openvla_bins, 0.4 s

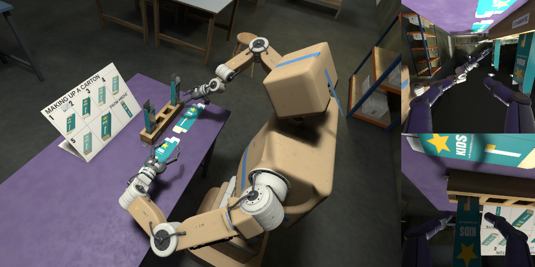R -101 -198 1248, -78 15 60, -34 70 -63, 58, tips 0 -37 146, 0 37 147. L -137 56 990, 44 -66 61, -89 -40 21, 55, tips 0 37 146, 0 -36 147. Base. Camera 961, 10 -63 -77

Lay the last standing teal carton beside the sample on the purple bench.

111 131 142 128 128 128 101 128 130 128 128 125 127 128 128 128 128 128 128 113 128 128 128 128 128 128 128 128 128
